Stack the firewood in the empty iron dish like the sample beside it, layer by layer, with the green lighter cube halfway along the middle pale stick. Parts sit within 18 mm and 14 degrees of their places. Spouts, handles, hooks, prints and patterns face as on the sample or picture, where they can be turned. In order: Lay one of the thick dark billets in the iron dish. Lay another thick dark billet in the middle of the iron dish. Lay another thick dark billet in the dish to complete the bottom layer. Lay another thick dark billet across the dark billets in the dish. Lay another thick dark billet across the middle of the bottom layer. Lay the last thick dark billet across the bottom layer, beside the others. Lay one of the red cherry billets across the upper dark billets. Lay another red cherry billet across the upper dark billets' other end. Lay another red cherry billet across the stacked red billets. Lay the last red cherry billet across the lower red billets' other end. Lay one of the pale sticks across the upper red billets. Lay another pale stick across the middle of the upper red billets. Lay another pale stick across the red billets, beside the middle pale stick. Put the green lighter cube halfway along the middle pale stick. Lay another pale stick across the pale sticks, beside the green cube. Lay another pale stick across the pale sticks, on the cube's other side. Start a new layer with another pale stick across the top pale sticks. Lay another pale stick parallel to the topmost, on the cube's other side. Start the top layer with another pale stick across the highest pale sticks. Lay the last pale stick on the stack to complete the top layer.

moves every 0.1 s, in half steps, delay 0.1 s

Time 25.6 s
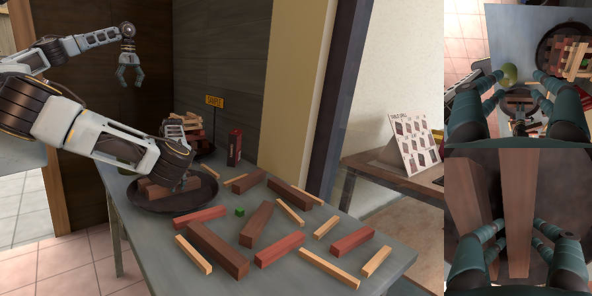C519 R463614455500600500555500417045t519471631i519531631m481531631r481471631e474560380 L401530537500600500582500557045t519531631i519470631m481470631r481530631e341502496

R498480499
R502458494500502500500
R507434485500508500500
R516420467500516500500
R527420446500528500500
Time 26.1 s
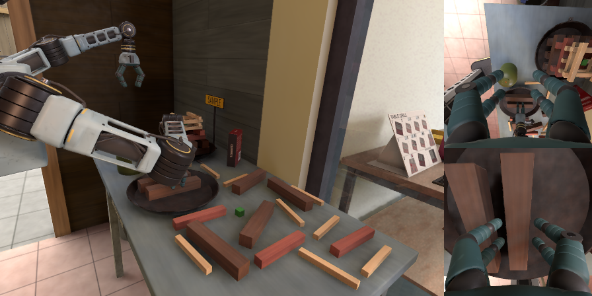C519 R464606454500600500553500415049t519467631i519533631m481532631r481468631e477557378 L401530537500600500582500557045t519531631i519470631m481470631r481531631e341502496

R540432427500538500500
R546446414500546500500
R548462408497548501500
R548472408497548501500
R548482408497548501500
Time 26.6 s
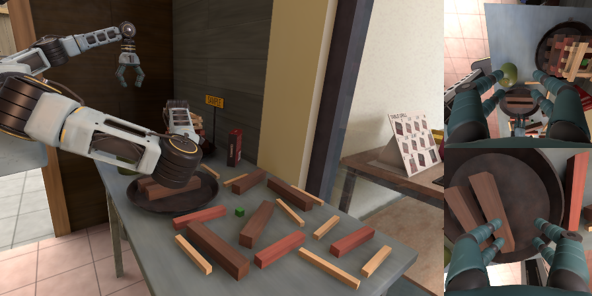C519 R472594440500600501528501404049t519467631i519533631m481532631r481468631e482553363 L401530537500600500582500557045t519531631i519470631m481470631r481531631e341502496

R548486406498550499500
R548492406498550499500
R548496406498550499500
R548500408498548499500
R548504408498548499500
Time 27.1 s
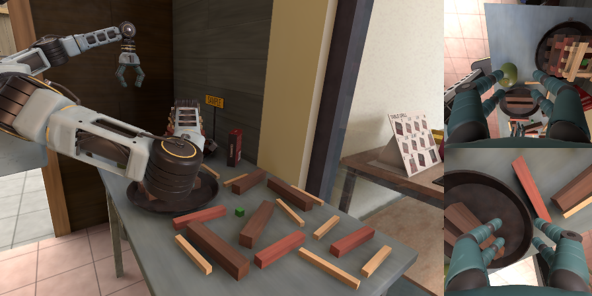C519 R482592421500600500494500400049t519467631i519533631m481532631r481468631e482547343 L401530537500600500582500557045t519531631i519470631m481470631r481530631e341502496

R548506408500548500500
R548508408500548500500
R548510408500548500500
R548514408500548500500
R548518408498550499500
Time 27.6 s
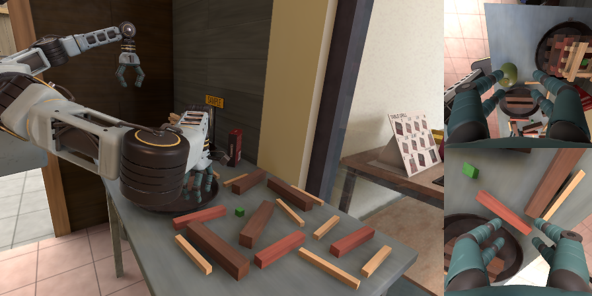C519 R492593402500600500461500408049t519467631i519533631m481532631r481468631e478536325 L401530536500600500582500557045t519531631i519470631m481470631r481530631e341502496

R548522408498550499500
R547528410498548499500
R544534413500544500500
R537538428500536500500
R524538449500526500500
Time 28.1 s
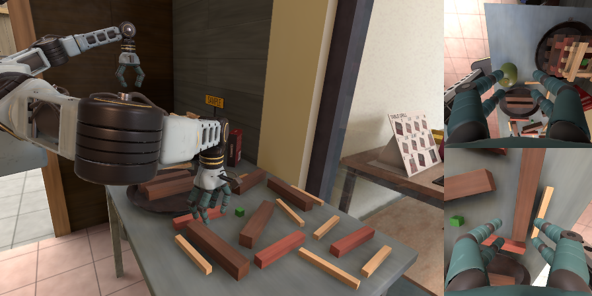C519 R501598384500600500433500426049t519467631i519533631m481532631r481468631e472524315 L401530536500600500582500557045t519531631i519470631m481470631r481530631e341502496

R514532469500516500500
hold
hold
hold
R498502499
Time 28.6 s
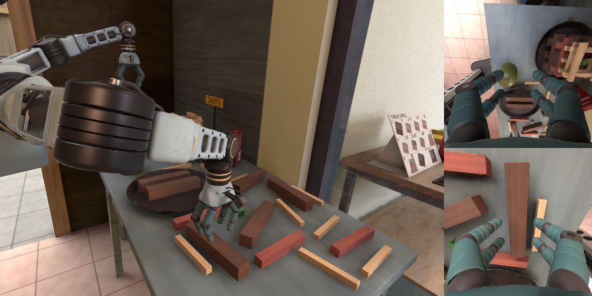C519 R504603379500600500426500433049t519467631i519533631m481532631r481468631e472523314 L401530536500600500582500557045t519531631i519470631m481470631r481530631e341502496

hold
R498504499
R497514501
R497528501
R497546501
R500558500
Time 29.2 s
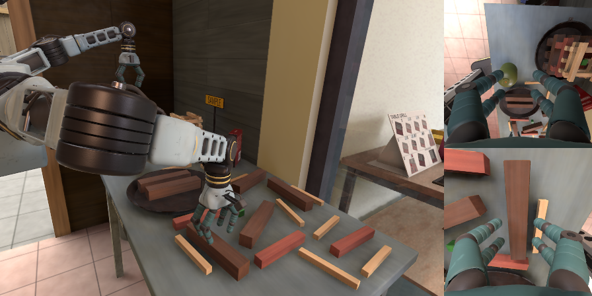C519 R504607379500600500426500433049t519467631i519533631m481532631r481468631e472525315 L401530536500600500582500557045t519531631i519470631m481470631r481530631e341502496

R498556499
R498544499
R498526499
hold
hold
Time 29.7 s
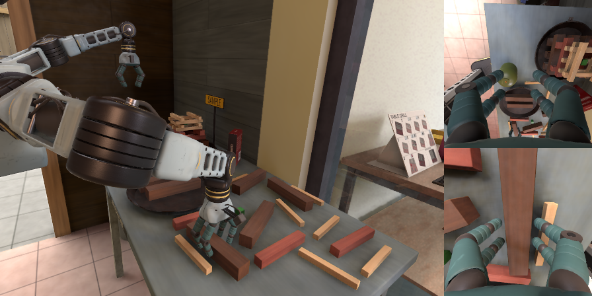C519 R504614380500600500426500433049t519467631i519533631m481532631r481468631e474528317 L401530536500600500582500557045t519531631i519470631m481470631r481530631e341502496

R498502499
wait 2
R498502499t500505500i500495500m500495500r500505500
R498504499
Rt500505500i500495500m500495500r500505500
Rt500505500i500495500m500495500r500505500
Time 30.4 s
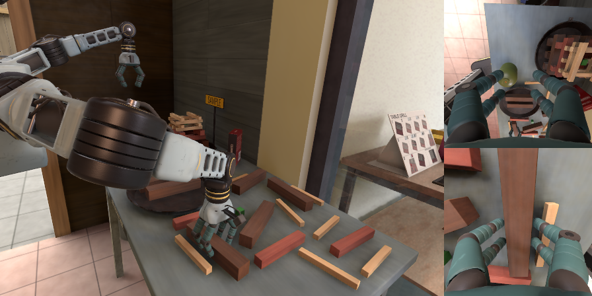C519 R504615380500600500426500433040t519472631i519528631m481528631r481472631e474528317 L401530536500600500582500557045t519531631i519470631m481470631r481530631e341502496

Rt500505500i500495500m500495500r500505500
Rt500500501i500499500m500499500r500501500
Rt500508497i500486496m500486496r500514496
R498498499t500518494i500472490m500472490r500528490
R498484499t500524490i500464483m500463483r500537482
R497464501500498500500
R493438510500492500500r500535483
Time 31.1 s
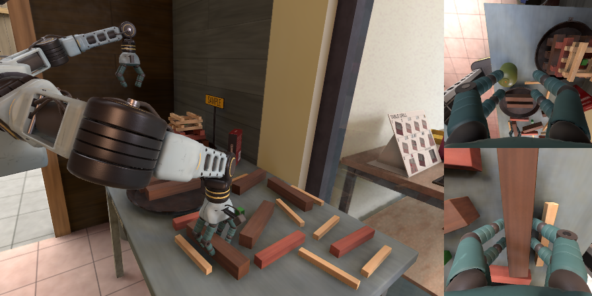C519 R504613380500600500426500433033t519476630i519525631m481525631r481476631e473528316 L401530536500600500582500557045t519531631i519470631m481470631r481530631e341502496

R487418523500484500500
R474418542500470500500
R468428557500460500500
R461448570500452500500
R460462575500450500500
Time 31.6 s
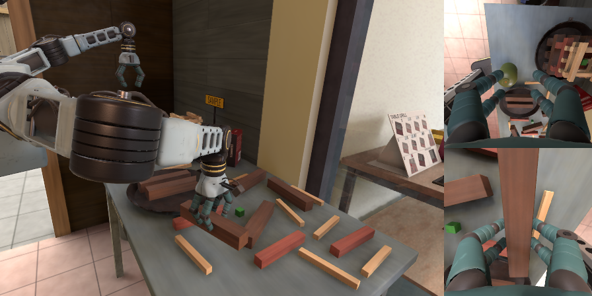C519 R499598388500600500441500419033t519476630i519525631m481525631r481476631e474528318 L401530536500600500582500557045t519531631i519470631m481470631r481530631e341502496

R459476577500448500500
R457484577500448500500
R457490577500448500500
R457494579500448500500
R457500579500448500500
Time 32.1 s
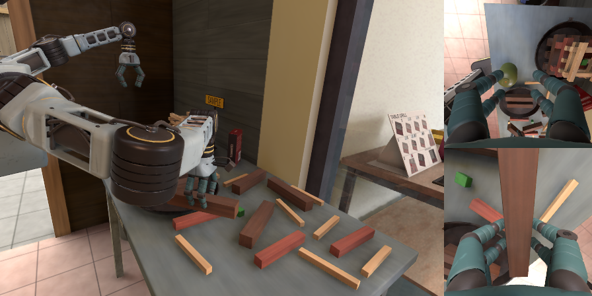C519 R491595404500600499474499403033t519476630i519525631m481525631r481476631e479541329 L401530536500600500582500557045t519531631i519470631m481470631r481530631e341502496

R457504579502448501500
R457508577503448499500
R457512577503448499500
R457516577500448500500
R457518577500448500500
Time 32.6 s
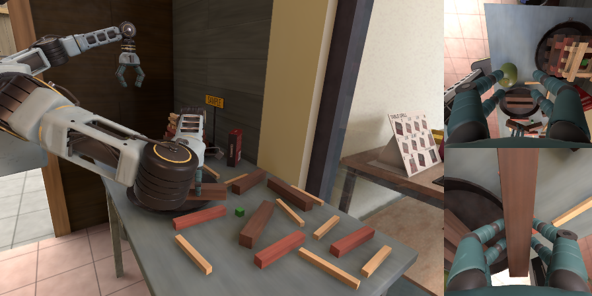C519 R483596420500600500511500401033t519476630i519525631m481525631r481476631e482551345 L401530536500600500582500557045t519531631i519470631m481470631r481530631e341502496

R457522577500448500500
R457528577503448499500
R458536573502450501500
R462542568502454501500
R471544552502464501500
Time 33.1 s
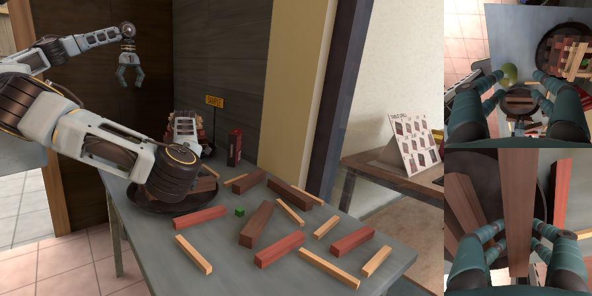C519 R475603436500600499546499411033t519476630i519525631m481525631r481476631e480557361 L401530537500600500582500557045t519531631i519470631m481470631r481530631e341502496

R480540536503476499500
R488528517
hold
R497506501500498500500
hold
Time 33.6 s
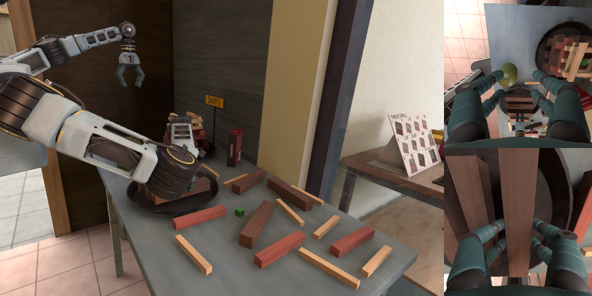C519 R473608441500600500555500416033t519476630i519525631m481525631r481476631e479559365 L401530537500600500582500557045t519531631i519470631m481470631r481530631e341502496

R499500497
hold
R499504497
R499512497
R501520498
R501524498
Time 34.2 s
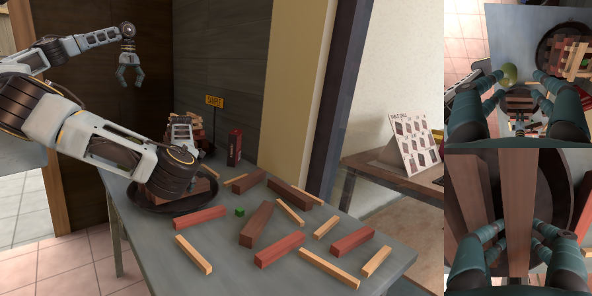C519 R473609441500600499555500417033t519476630i519525631m481525631r481476631e479559365 L401530537500600500582500557045t519531631i519470631m481470631r481530631e341502496

R498524499
R498522499
R499516497
hold
hold
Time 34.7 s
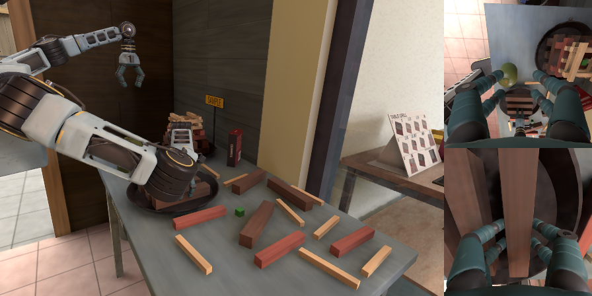C519 R473613441500600499555500417033t519476630i519525631m481525631r481476631e478560365 L401530537500600500582500557045t519531631i519470631m481470631r481530631e341502496

hold
R498500499
hold
Rt500516495i500472489m500472489r500527489
R498502499t500506499i500490498m500490498r500510498
Rt500499500i500501500m500501500r500499500
R499502497t500497500i500503500m500503500r500497500
Rt500496500i500505500m500505500r500495500
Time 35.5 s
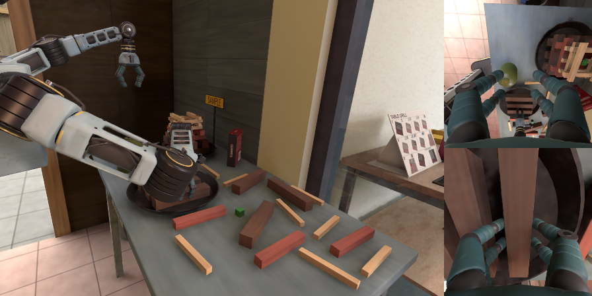C519 R473614441500600500555500417038t519474630i519528631m481527631r481474631e478560365 L401530537500600500582500557045t519531631i519470631m481470631r481531631e341502496

Rt500494500i500506500m500506500r500494500
R499500497i500504500m500504500
R498486499
R501468498
R510440495
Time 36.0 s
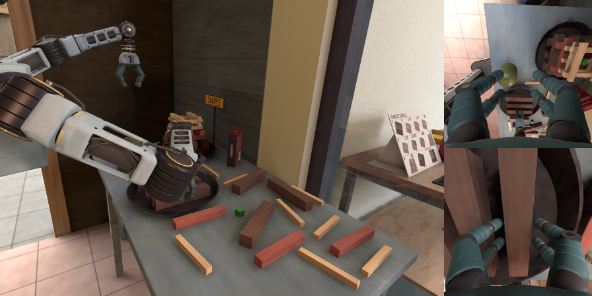C519 R473612441500600500555500417048t519468630i519532631m481532631r481468631e479560365 L401530537500600500582500557045t519531631i519470631m481470631r481530631e341502496

R523420486500496500500t500500501
R550410474500488500500
R578416459500482500500
R603434446500478500500
R618452438500474500500
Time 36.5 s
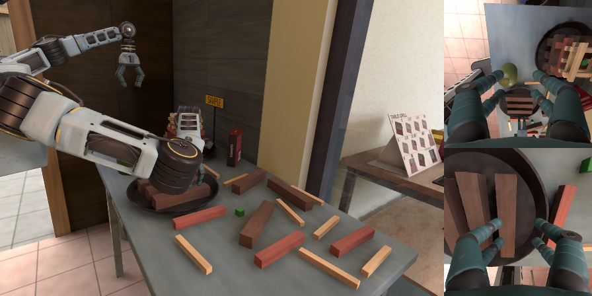C519 R484596435500600500562500421048t519468631i519532631m481532631r481468631e482552360 L401530537500600500582500557045t519531631i519470631m481470631r481530631e341502496

R625470434500472500500
R630484434500470500500
R630496434500470500500
R630506432501472498500
R630516432499472497500
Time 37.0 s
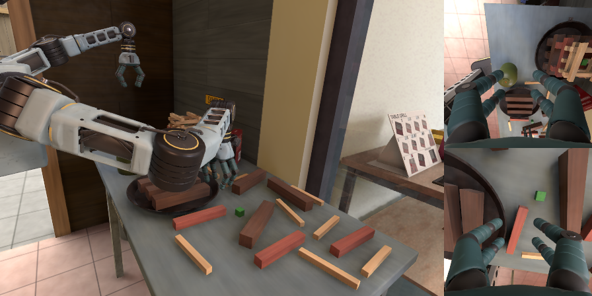C519 R510592422499600500576501435048t519468631i519532631m481532631r481468631e484546351 L401530537500600500582500557045t519531631i519470631m481470631r481530631e341502496

R628526433499472497500
R620538437499472497500
R608548444501476498500
R578550457501482498500
R548546473501488498500
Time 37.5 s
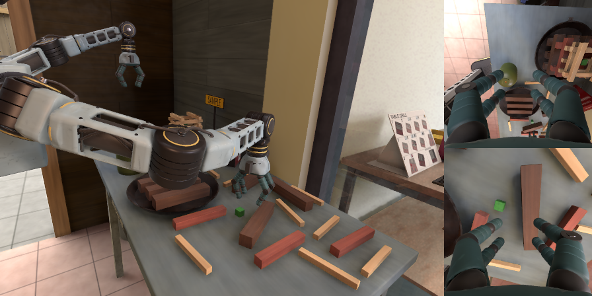C519 R534599410499600500587501450048t519468631i519532631m481532631r481468631e484545351 L401530537500600500582500557045t519531631i519470631m481470631r481530631e341502496

R523532488
hold
hold
hold
hold
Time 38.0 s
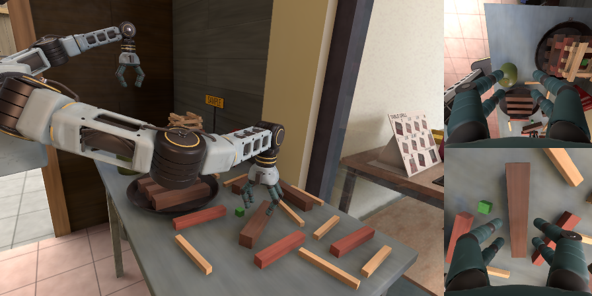C519 R537603408499600500588501452048t519468631i519532631m481532631r481468631e484546353 L401530537500600500582500557045t519531631i519470631m481470631r481530631e341502496

R498514499
R498528499
R499548497
R499560497
R501556498
R500544500
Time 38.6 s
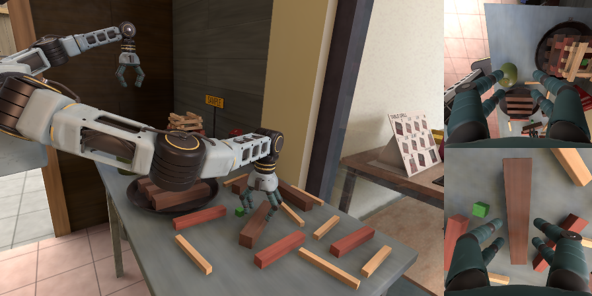C519 R537610408499600500588501452048t519468631i519532631m481532631r481468631e484549354 L401530537500600500582500557045t519531631i519470631m481470631r481531631e341502496

R498526499
R498512499501500498500
hold
hold
hold
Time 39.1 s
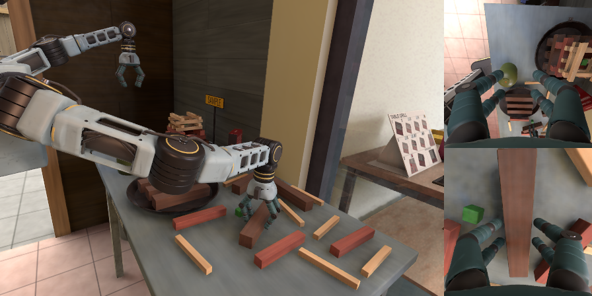C519 R537615408500600500588500452048t519468631i519532631m481532631r481468631e483550355 L401530536500600500582500557045t519531631i519470631m481470631r481531631e341502496

R498502499t500505500i500495500m500495500r500505500
R498504499
Rt500506500i500495500m500495500r500505500
Rt500506500i500495500m500495500r500505500
Rt500506500i500495500m500495500r500505500
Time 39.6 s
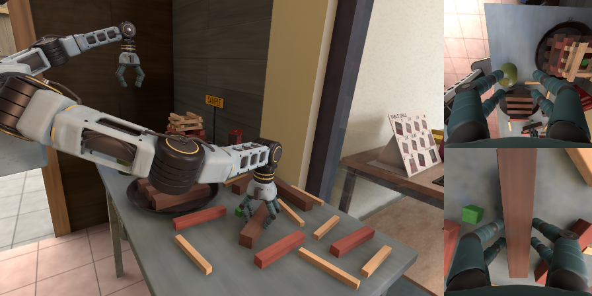C519 R537615409500600500588500452036t519475632i519527631m481527632r481474631e483550355 L401530537500600500582500557045t519531631i519470631m481470631r481531631e341502496

Rt500500499i500499500m500499500r500505500
Rt500506498i500492498m500491498r500508498
R499498497t500516494i500477492m500477492r500521492
R499486497t500524491i500465485m500465485r500533485
R496470499500498500500t500525490i500463483m500463482r500535483
R484452505500494500500
R464442514500488500500
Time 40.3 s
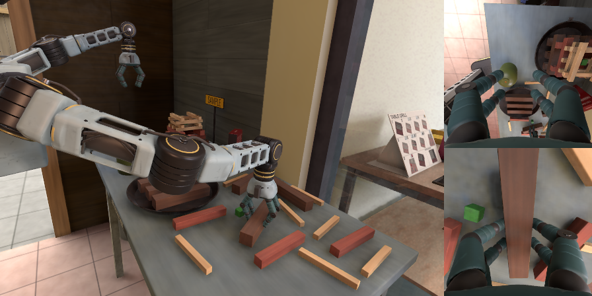C519 R536611409500600500588500453033t519476630i519525631m481525631r481476631e484549353 L401530536500600500582500557045t519531631i519470631m481470631r481530631e341502496

R433436527500478500500
R406440538500468500500
R385448546500460500500
R374456549500456500500
R369464551499454502500
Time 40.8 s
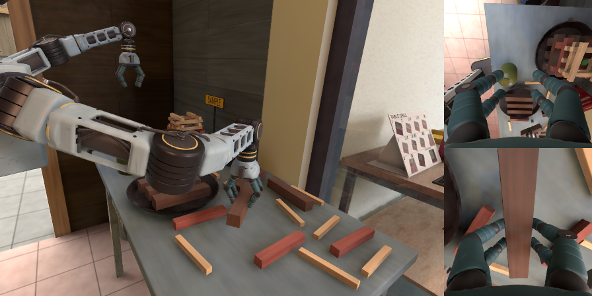C519 R519600416501600500596499473033t519476630i519525631m481525631r481476631e484546348 L401530536500600500582500557045t519531631i519470631m481470631r481530631e341502496

R367470551499454502500
R366474552499454502500
R366478552499454502500
R366480554499454502500
R364484554499454502500
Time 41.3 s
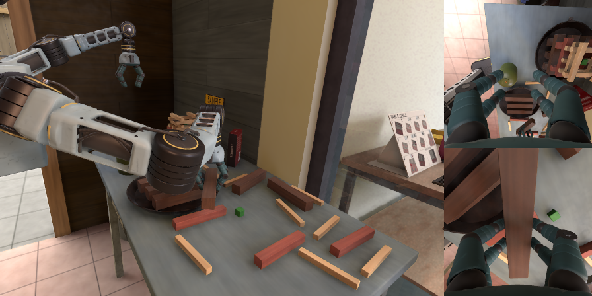C519 R493594427501600500600499505033t519476630i519525631m481525631r481476631e484547352 L401530537500600500582500557045t519531631i519470631m481470631r481531631e341502496

R364488554499454502500
R364492554501454503500
R366498552501452503500
R366502552499454502500
R374512549499456502500
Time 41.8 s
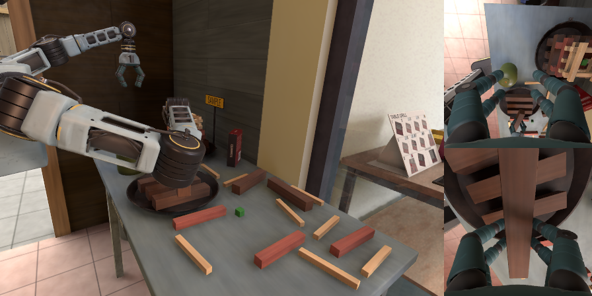C519 R466593439500600500593500537033t519476630i519525631m481525631r481476631e482551365 L401530537500600500582500557045t519531631i519470631m481470631r481530631e341502496

R385518546500460500500
R414526534502470501500
R443528520502480501500
R470520508
hold
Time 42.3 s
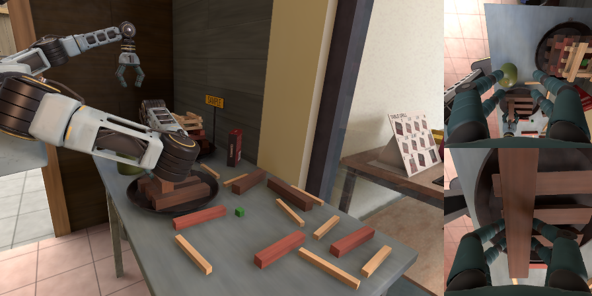C519 R449598446500600500584500555033t519476630i519525631m481525631r481476631e479555376 L401530537500600500582500557045t519531631i519470631m481470631r481530631e341502496

R496504499
hold
hold
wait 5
R499508497
R497516495
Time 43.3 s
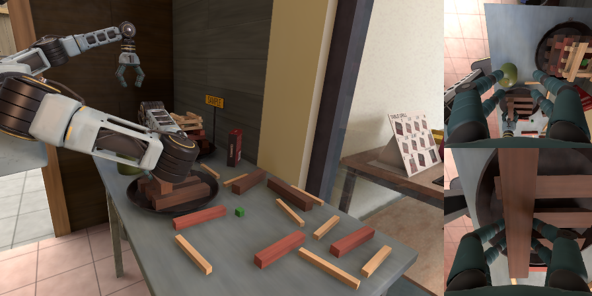C519 R449598446500600500583500555033t519476630i519525631m481525631r481476631e478555376 L401530537500600500582500557045t519531631i519470631m481470631r481530631e341502496

R497524495
R497526497t500523491i500463482
R499524497
R498520499
hold
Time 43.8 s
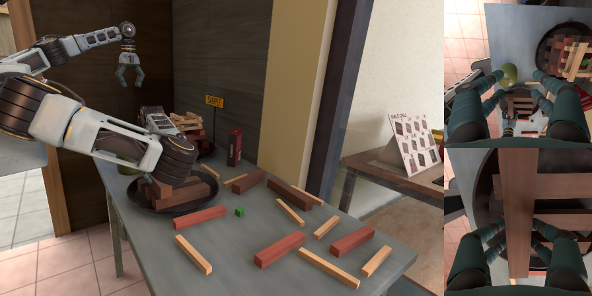C519 R449603445500600500583500555033t519476630i519525631m481525631r481476631e478557375 L401530537500600500582500557045t519531631i519470631m481470631r481530631e341502496

hold
R499502497
hold
hold
R499502497t500512497i500480494m500480494r500519494
Rt500501500i500501500m500501500r500501500
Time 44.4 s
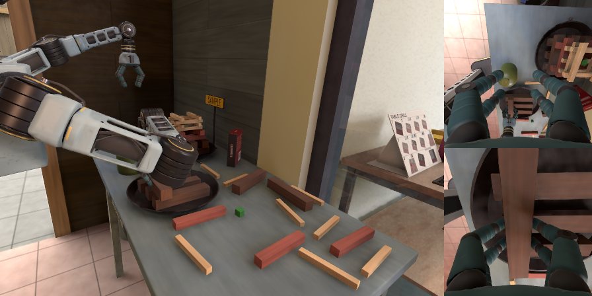C519 R449604445500600500583500555033t519476630i519526631m481525631r481476631e478557375 L401530537500600500582500557045t519531631i519470631m481470631r481530631e341502496

Rt500498500i500502500m500502500r500498500
R500504500t500496500i500504500m500504500r500496500
R500504500t500494500i500505500m500505500r500493500
R500500500t500494500i500505500
R499486497i500503500
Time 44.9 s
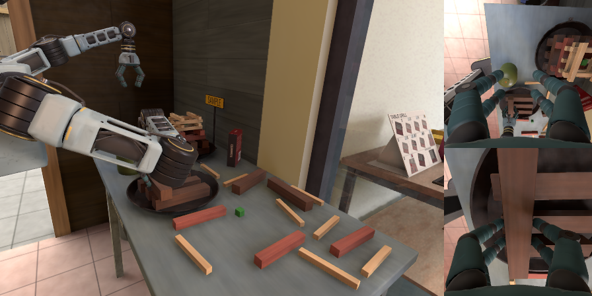C519 R449604445500600500583500555046t519470631i519531631m481531631r481470631e478557375 L401530537500600500582500557045t519531631i519470631m481470631r481530631e341502496

R501470496i500501500m500501500
R511450491
R528438484
R558432470
R585434455e532446443
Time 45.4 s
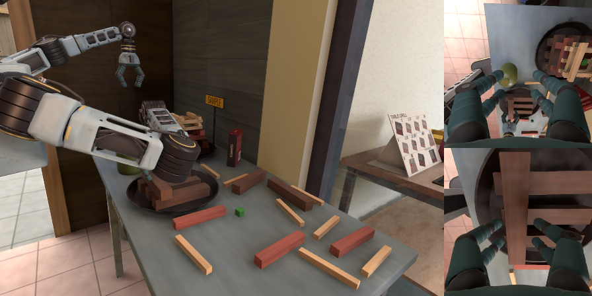C519 R453594443500600501583499555049t519468631i519532631m481532631r481468631e480553373 L401530537500600500582500557045t519531631i519470631m481470631r481530631e341502496

R606442443
R618452438
R623464436
R623476436
R618490438
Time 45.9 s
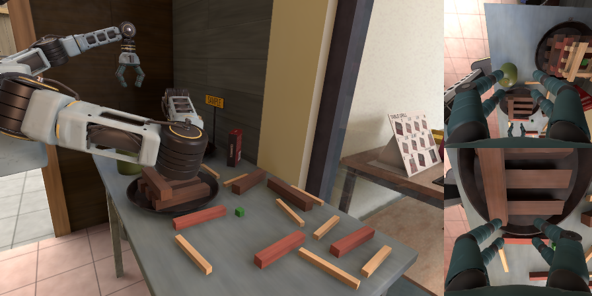C519 R476585431500600501583500555049t519468631i519532631m481532631r481468631e485543356 L401530537500600500582500557045t519531631i519470631m481470631r481530631e341502496

R606504443
R581518456
R551524472
R524522484
R508512494
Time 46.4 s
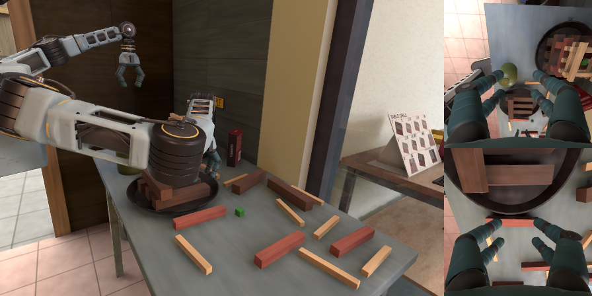C519 R492587423500600500583500555049t519468631i519532631m481532631r481468631e485541347 L401530536500600500582500557045t519531631i519470631m481470631r481531631e341502496

hold
hold
hold
B502498500
B509491500
B519482500
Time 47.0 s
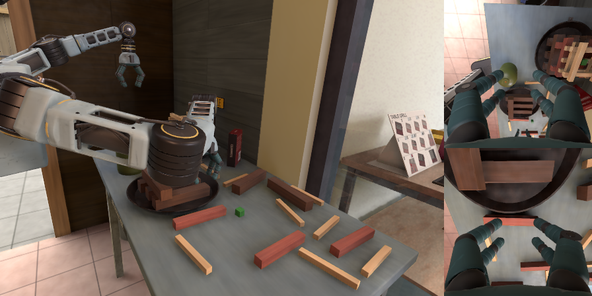C519 R493587423500600500583499555049t519468631i519532631m481532631r481468631e487542347 L402530537501600500582500557045t519531631i519470631m481470631r481530631e343502496

B530472500
B537465500
B543460500
B545458500
B545458500
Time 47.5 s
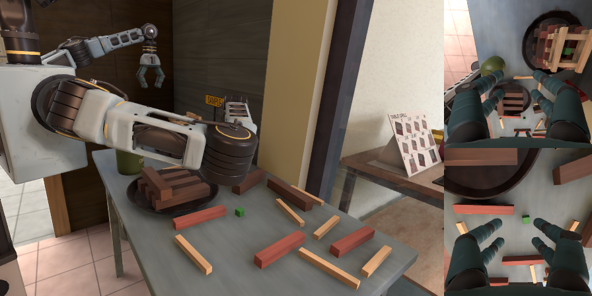C519 R521588426500600500583500555049t519468631i519532631m481532631r481468631e514542351 L430530540500600500582500557045t519531631i519470631m481470631r481530631e371502499

B543460500
B538464500
B531471500
B522479500
B512489500
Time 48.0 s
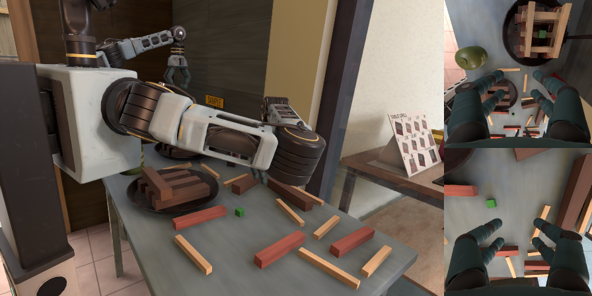C519 R547588429500600500583500555049t519468631i519532631m481532631r481468631e539541353 L456530543500600500582500557045t519531631i519470631m481470631r481531631e396502502

hold
hold
hold
hold
hold
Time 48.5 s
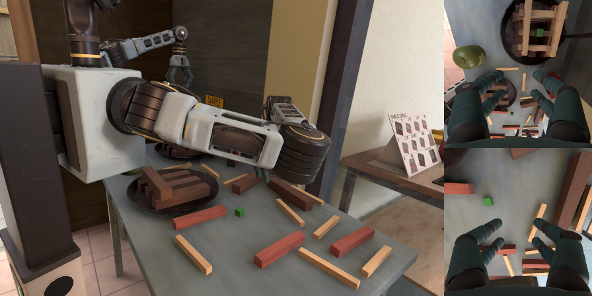C519 R547588429500600500583500555049t519468631i519532631m481532631r481468631e540542354 L456530543500600500582500557045t519531631i519470631m481470631r481531631e397502502

hold
hold
hold
hold
hold
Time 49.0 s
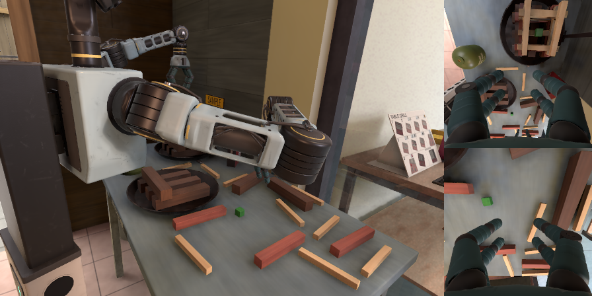C519 R547588429500600500583500555049t519468631i519532631m481532631r481468631e540542354 L456530543500600500582500557045t519531631i519470631m481470631r481531631e397502502

R508504509
R520508523500502500500
R543516549500504500500
R563526572500506500500
R581534588501506498500
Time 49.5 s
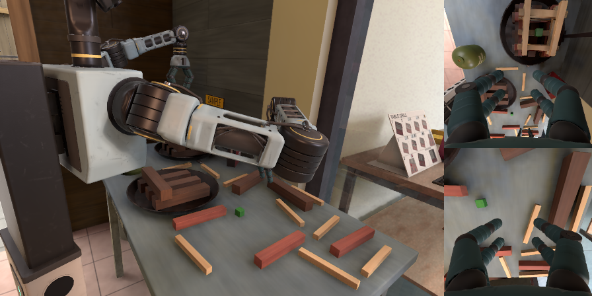C519 R553590436499600500584501554049t519468631i519532631m481532631r481468631e541543361 L456530543500600500582500557045t519531631i519470631m481470631r481531631e397502502

R587542596501508498500
R587550596
R579554588501506496500
R559552565501504496500
R537544541501504496500
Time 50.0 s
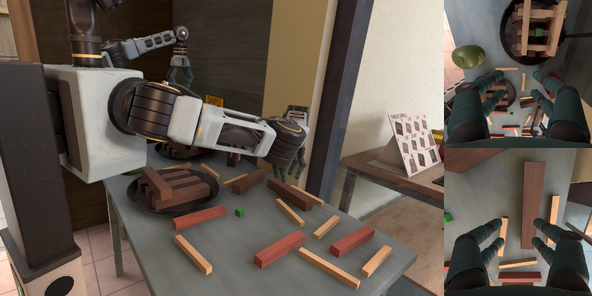C519 R570599454499600499587502550049t519468631i519532631m481532631r481468631e537544386 L456530543500600500582500557045t519531631i519470631m481470631r481531631e397502502

R519530521
hold
hold
hold
hold
